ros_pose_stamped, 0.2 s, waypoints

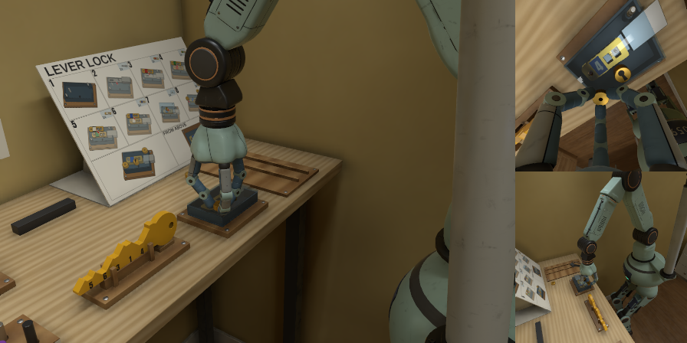R 372 136 54, 0 1 -100, -83 -55 -1, 19, tips 0 -18 146, 15 9 145, -16 8 146. Base. Camera -184 575 442, 66 -63 -42, -69 -72 0
pose: {position: {x: 0.3723, y: 0.1360, z: 0.0539}, orientation: {x: -0.881, y: 0.474, z: 0.000, w: 0.003}}
gripper: {position: 0.0195}
thumb: {thumb_x: 0.0000, thumb_y: -0.0182, thumb_z: 0.1457}
index: {index_x: 0.0150, index_y: 0.0086, index_z: 0.1452}
middle: {middle_x: -0.0158, middle_y: 0.0080, middle_z: 0.1457}
base: {forward: 0.0000, left: 0.0000, turn_left: 0.000}

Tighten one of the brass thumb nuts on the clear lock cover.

pose: {position: {x: 0.3719, y: 0.1366, z: 0.0557}, orientation: {x: -0.881, y: 0.474, z: 0.000, w: 0.004}}
gripper: {position: 0.0214}
thumb: {thumb_x: 0.0000, thumb_y: -0.0202, thumb_z: 0.1457}
index: {index_x: 0.0171, index_y: 0.0102, index_z: 0.1452}
middle: {middle_x: -0.0179, middle_y: 0.0086, middle_z: 0.1458}
base: {forward: -0.0002, left: 0.0001, turn_left: 0.000}
